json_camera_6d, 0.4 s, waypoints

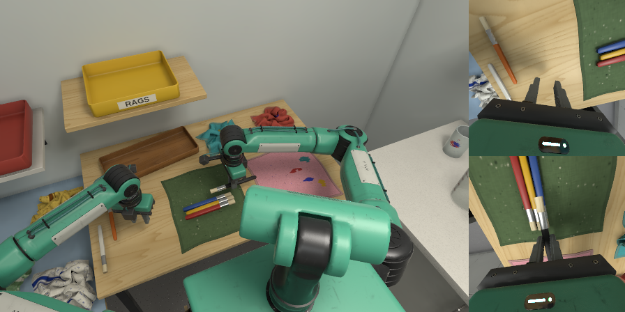R -6 93 1060, -1 66 75, -38 -69 61, 14. L -292 196 961, -1 62 78, 100 7 -4, 30. Base. Camera 921, 1 -67 -74
{"right": {"position": [-0.006, 0.093, 1.060], "rotation": [-0.924, 0.282, -0.258, -0.382, -0.692, 0.613], "gripper": 0.014}, "left": {"position": [-0.292, 0.196, 0.961], "rotation": [0.078, -0.779, 0.622, 0.997, 0.067, -0.041], "gripper": 0.030}, "base": [0.000, 0.000, 0.000]}

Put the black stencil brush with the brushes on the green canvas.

{"right": {"position": [-0.048, 0.120, 1.038], "rotation": [-0.924, 0.281, -0.261, -0.383, -0.691, 0.613], "gripper": 0.000}, "left": {"position": [-0.354, 0.225, 0.944], "rotation": [-0.183, -0.749, 0.637, 0.983, -0.128, 0.132], "gripper": 0.030}, "base": [0.000, 0.000, 0.000]}
